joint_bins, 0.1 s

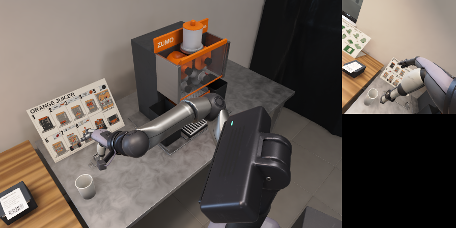R joints 128 36 84 112 64 80 -78, 524 -5 1171, 45 22 -87, 87 -32 37, 81, tips 13 -11 103, 20 89 104, 5 90 105, -9 34 55. Torso joints 724. Base. Camera 63 292 1775, 38 -63 -68, -86 -51 0

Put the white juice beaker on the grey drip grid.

118 125 122 126 115 129 146 255 128 128 128 128 128 128 128 128 128 128 128 128 128 128 128 128
